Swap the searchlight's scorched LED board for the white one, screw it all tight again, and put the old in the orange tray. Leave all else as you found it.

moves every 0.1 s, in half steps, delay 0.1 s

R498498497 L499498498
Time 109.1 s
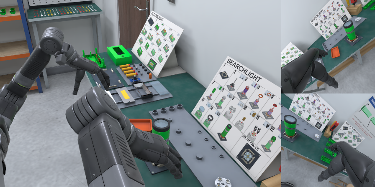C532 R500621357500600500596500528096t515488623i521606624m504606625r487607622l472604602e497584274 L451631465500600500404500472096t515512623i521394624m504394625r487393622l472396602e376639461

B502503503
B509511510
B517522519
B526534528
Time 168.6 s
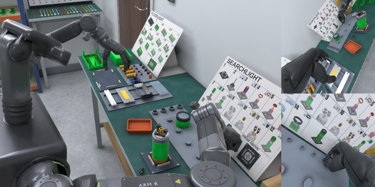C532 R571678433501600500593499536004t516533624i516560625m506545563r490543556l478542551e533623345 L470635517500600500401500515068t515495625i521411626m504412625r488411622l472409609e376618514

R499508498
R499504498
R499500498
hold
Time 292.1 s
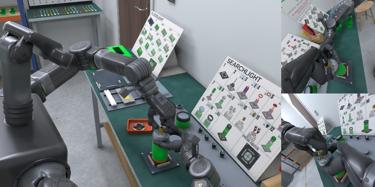C532 R515659430419525554555500583050t518515625i525582625m506580625r490543556l478541551e522655308 L514653431500600500414500551011t518471606i518435608m506457574r490460566l479460559e440613501

Rt498550480 L497498499500400500500l500501501e520436467
L498500501498394501500
L500498500500384500500
L498498501500378500500e564458417
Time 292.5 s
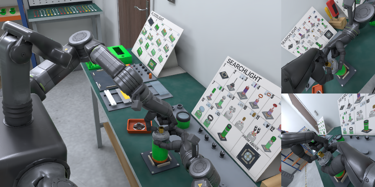C532 R515659430419525554555500583050t517515625i525582625m506580625r490543556l478541551e522655308 L514653432500600500402500482011t518471606i518435608m506457574r490460566l479461560e443601495

L497498499500376500500
L496498500500378500500e561472404
L495500499501378502500e550460394
L497498499501378502500
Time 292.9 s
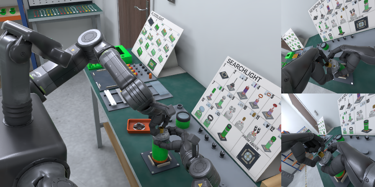C532 R515659430419525554555500583050t517515625i525581625m506580625r490543556l478541551e522654308 L513653432501600499457500410011t518471606i518435608m506457574r490460566l478461560e458592473

L496498498501378502500e550520420
L496500498499380503500e539526434
L497500499499386503500t500496500i500504500e527502430
Rt498550480 L499498498500408500500t500495500i500505500e516490441
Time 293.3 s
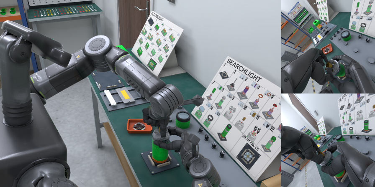C532 R515659430419525554555500583050t517515625i525581625m506580625r490543556l478541551e522655308 L513653431500600500538500408010t517471606i518435608m506457574r490460566l478461560e466594458

L499496498500426500500t500498500e507486454
L496500500500438500500t500502500i500505500e503482458
L497498502500448500500t500499499i500501499l500500499e496468451
L499498503499470498500t501496498i501503498m500500497r500500497l501499498
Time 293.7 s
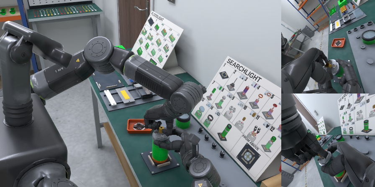C532 R515659430419525554555500583050t517515625i525582625m506580625r490543556l478541551e522654308 L513653431500600501576501434007t517471607i518441608m506457574r490460566l478461560e466589449

Lt501492497i501504497l501500497
Lm500500497r500500497l501499497
Lt502492497i501506498m500500497r500500497
Lt502492497m500500497r500500497l501500498
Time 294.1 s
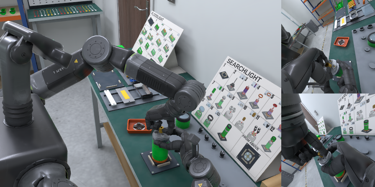C532 R515659430419525554555500583050t517515625i525582625m506580625r490543556l478541551e522654308 L513653430500600500579500438004t517468606i519442606m506457570r490460562l479460556e466588447

Rt497550480 L498498504500506500500m500500497r500500497l500500498
L496500505499542503500m500500497r500500497l500500498e498504520
L496502505499588503500m500500497l500500498e494520560
L497502507498618501500m500500497r500499497l500499498e495538587
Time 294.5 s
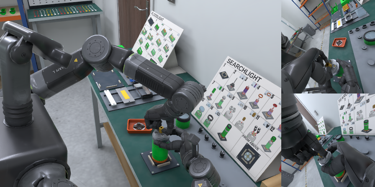C532 R515659430419525554555500583050t517515625i525582625m506580625r490543556l478541551e522654308 L513653430499600500567501426003t518468607i519442607m506456567r490460559l479460554e466588448

L500500507499628498500
L501498506499630498500m500499498l500499498
L500498504499630498500e453474573
L501500502500628500500t500493496m500499498r499499499l500499499
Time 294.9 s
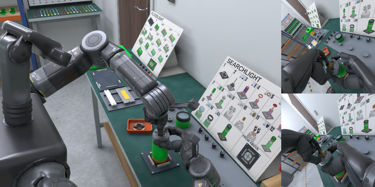C532 R515659430419525554555500583050t517515625i525582625m506580625r490543556l478541551e522654308 L513653432500600500487500401004t518467607i519442607m506456564r490459557l478459552e462591464

L500500500500630500500
L500500500500628500500
L500500500497628499500i501507497r500498499
L499500498499620498500
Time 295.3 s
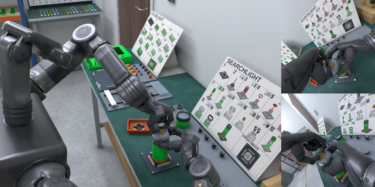C532 R515659430419525554555500583050t516515625i525581625m506580625r490543556l478541551e522654308 L514653432499600500409499458004t518467606i518440607m506455563r490458556l478458551e448593487

L499500498499614498500
L498500497500606500500e460546553
L496500498498598501500
Rt497550479i497473494m500477493 L496500498498594501500
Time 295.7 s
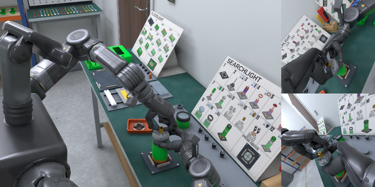C532 R515659430419525554555500583050t516515625i525581625m506580625r490543556l478541551e522654308 L514653432499600501405499530004t518466606i518440608m506455563r490457556l478458551e439602498

L496500498497592499500t500495498i502508496
L495500496499592498500e524594504
L495500496500596500500e541608487
L495500499499602503500
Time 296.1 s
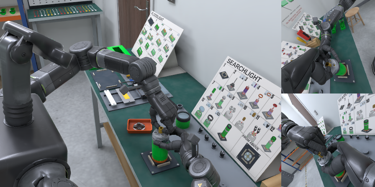C532 R515659430419525554555500583050t516515624i526581625m507580625r490543556l478541551e522654308 L515653431501600501435500576004t517466606i519440608m506455563r490457556l478458551e440613500

L495500499499610503500
L495500499498602501500
L493498500498582501500
L493498500501552502500t500498499i500504498
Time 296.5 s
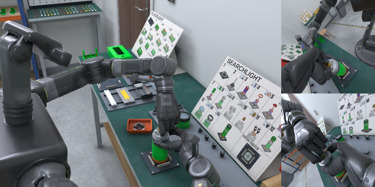C532 R515659430419525553555500583050t516515624i526581625m507580625r490543556l478541551e522654308 L515653431501600500505500600004t517466606i519440608m506455563r490457556l478458551e454625490

L494496501501524502500t501500500i500499500
Lt500501500
Lt500502500i500498500
L496496500500468500500t500503500i500498500
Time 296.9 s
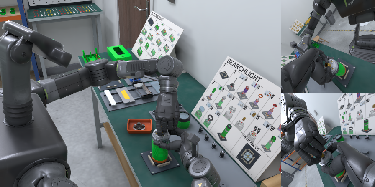C532 R515659430419525554555500583050t516515624i526581625m507580625r490543556l478541551e522654308 L514653431500600500515500599006t517468606i519439608m506455563r490457556l478458551e456625487

L498496501500422500500t500503500i500497500e451492553
L499498505500392500500
L499498505499386498500i499498500m500501505r500501502l500500502e434460557
L498496501499392498500t501501500m500502507r500502506l501502505
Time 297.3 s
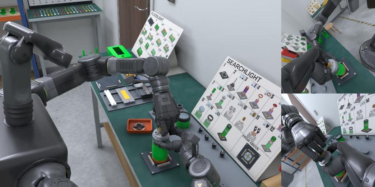C532 R515659430419525554555501583050t516515624i526581625m507580625r490543556l478541551e522654308 L514653431500600501454499589010t517471606i519436608m506456563r490457556l478458551e445621498

L497496499499398498500m500501509r500502504l500502503e461440521
L497500499499402498500m500500506r500502506l501502505
L498498501499404498500m500499504r500501505l500501504e490434495
L498498501497404499500m500500502
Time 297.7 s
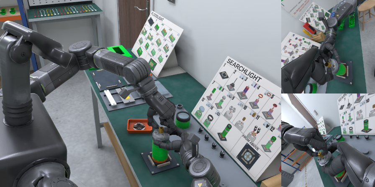C532 R515659430419525554555500583050t516515624i526581625m507580625r490543556l478541551e522654308 L514653432500600501408500539010t517471606i518435608m506457572r490460563l479461557e440609500

L498498501500400500500m500500502
L498500501500388500500r500500501l501500501e546448444
L497498499500380500500r500500501
L497496499500378500500e566458416
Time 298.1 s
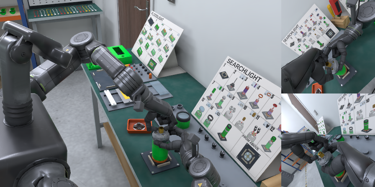C532 R515659430419525553555500583050t516515624i526581625m507580625r490543556l478541551e522654308 L514653432500600500406500466010t518471606i518435608m506457574r490460566l479461559e447599490

L497500499500380500500
L497500499501378502500e558464399
L497500499501378502500e548458394
L497498499501376502500
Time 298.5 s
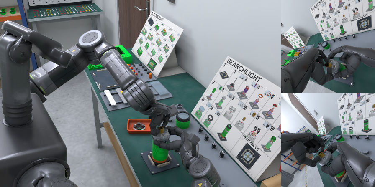C532 R515659430419525553555500583050t516515624i526581625m507580625r490543556l478541551e522654308 L513653432500600499453500412011t518471606i518435608m506457574r490460566l479461559e457595477

L496498498500378500500
L495500499499378503500e537518430
L497500499499392503500t500495500i500505500e520496436
L499498498500414500500t500496500e512488446
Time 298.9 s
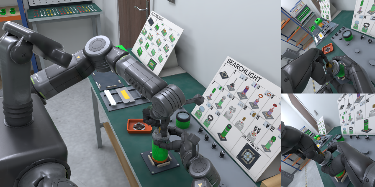C532 R515659430419525553555500583050t516515624i526581625m507580625r490543556l478541551e522654308 L513653431500600500542500409010t517471607i518436608m506457574r490460566l479461559e466593457

L497498499500434500500t500500499i500505500e507490461
L497500502500440500500t501500499i500500499e502484461
L499498503500452500500t501497498i500502498m500500499r500500499l500500499e496472455
Lt501493498i501504497m500500497r500500497l500500497
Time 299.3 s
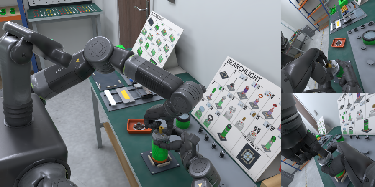C532 R515659430419525554555501583050t516515624i526581625m507580625r490543556l478541551e522654308 L513653431500600501574501433008t517471606i518439608m506457574r490460566l479461559e466591451

L498496501499494498500t501492497i501506497
Lm500500497r500500497
Lt501492497i501505499m500500497r500500497l501499498
L497498502498510501500m500500497l501499498
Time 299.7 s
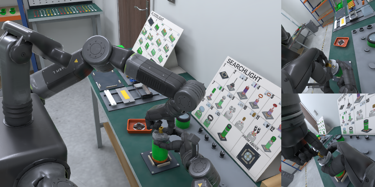C532 R515659430419525554555500583050t516515624i526581625m507580625r490543556l478541551e522654308 L513653431500600501578500438004t517468606i518442606m507457570r490460562l479461556e466588447

L496500505499550503500i501506498m500500497r500500497l501499498e495508531
L496502505499596503500m500500497r500500497l500500498e495528569
Rt498549480i495472494 L497502507498622501500m500500497l500500498e493538589
L499500505497628499500m500500497r500499497l500500498
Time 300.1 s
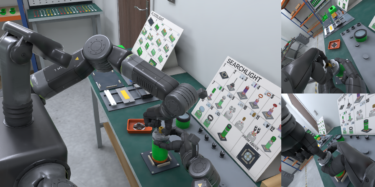C532 R515659430419525554555500583050t516515624i526581625m507580625r490543556l478541551e522654308 L513653431499600500546501411004t518468607i519442607m507457567r490460559l479460554e466590453

L499500505499630498500e462482572
L499500503500632500500m500499498l500499499
L498500501500632500500
L498500501500630500500m500499498r499499499l500499499
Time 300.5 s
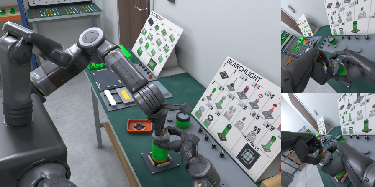C532 R515659430419525554555500583050t516515624i525582625m507580625r490543556l478541551e522654308 L513653432499600500461500408004t519468607i518441607m507456564r490459557l479459552e459590468

L498500501500628500500
L497500499500628500500
L497500499499624498500e436546588
L497500499499616498500
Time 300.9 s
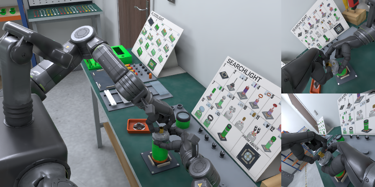C532 R515659430419525554555500583050t516515624i525581625m507580625r490543556l478541551e522655308 L514653432499600501402499481004t519467606i518441607m507455562r490458556l478459551e445596492

L496500498499606498500
L496500498499602498500
L496500498499600498500
L496500498499596498500e505574516
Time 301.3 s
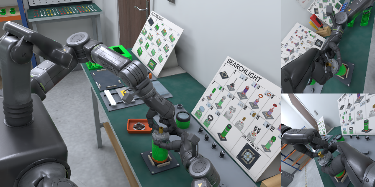C532 R515659430419525554555500583050t516515624i525581625m507580625r490543556l478541551e522654308 L514653432499600501409499541004t518466606i518440607m507455562r490458556l478459551e439604499

L496500498499596498500e526600501
L495500499499600498500e541598482
L495500499499608498500t500495498i502508496r500499499
L495500499502612499500
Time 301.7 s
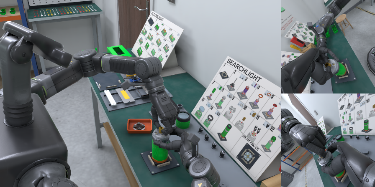C532 R515659430419525554555500583050t516515624i525581625m507580625r490543556l478541551e522654308 L514653431500600500462500593004t518466606i518440608m507455562r490458556l478459551e447623497

L495500499499596498500
L496498500499576498500t500496498i501506497
L497498502499544498500t500498499i500502499
L497496502t501500500i499499500
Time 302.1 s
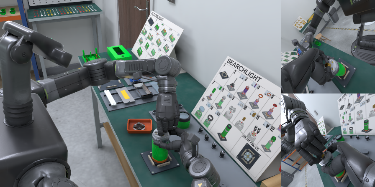C532 R515659430419525554555500583050t516515624i525581625m507580625r490543556l478541551e522654308 L514653431500600499514501599004t517467606i519440608m507455562r490457556l478459551e456625488

L497496502502504499500t500501500i499498500
L497496502502494499500t501502500i500497500
L498496501502454499500t500503500i500497500e470494532
L499498503500410500500t500504500i500497500
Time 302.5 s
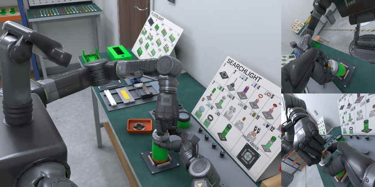C532 R515659430419525554555500583050t516515624i525581625m507580625r490543556l478541551e522654308 L514653431500600501504499600007t517469606i518437608m507455562r490457556l478459551e454625490

L499498505499390498500t500502500m500500501r500500501
L499498503499390498500m500501505r500500503l501502503e438458552
L498498501499394498500m500502507r500501504l500502505
L498498501499398498500m500501509r500502507l500501504
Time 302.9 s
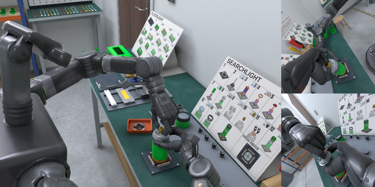C532 R515659430419525554555500583050t516515624i525581625m507580625r490543556l478541551e522654308 L514653432499600501434498575010t517471606i518435608m507457567r490458558l479460553e442618500

L498498501498404497500r500501504l500500502e480444505
L498498501499406498500m500499504r500500504l501500502e495432489
L497498499499404498500r500500502
L497498499500396500500m500500501r500500502
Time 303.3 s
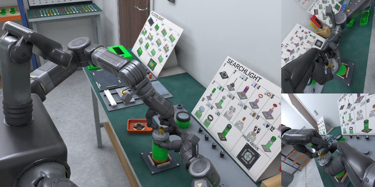C532 R515659430419525554555500583050t516515624i525581625m507580625r490543556l478541551e522655308 L514653432500600501404500527010t517471606i518435608m507456573r490459563l478461556e440609500

L497498499498386501500r500500502l500500502e551452438
L497498499500380500500r500500502
L498498501500378500500l500500502e568462412
L497500499500378500500m500500501r500501501
